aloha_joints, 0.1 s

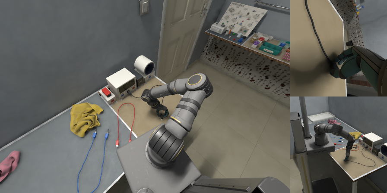R joints 72 69 53 122 93 -89 -28, 265 -171 18, -29 15 -95, -46 -89 0, 25, tips 13 20 104, 18 58 105, 4 59 105. Torso joints 568. Base. Head -30 54. Camera 2 121 771, 51 -29 -81, -50 -86 0
[1.265, 1.201, 0.933, 2.129, 1.622, -1.560, -0.482, 0.32, 0.013, 0.020, 0.104, 0.018, 0.058, 0.105, 0.004, 0.059, 0.105, 0.568, 0.000, 0.000, 0.000, -0.528, 0.947]

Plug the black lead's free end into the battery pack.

[1.264, 1.224, 0.927, 2.118, 1.602, -1.564, -0.476, 0.23, 0.013, 0.024, 0.104, 0.018, 0.053, 0.105, 0.004, 0.055, 0.105, 0.569, 0.000, 0.000, 0.000, -0.526, 0.947]
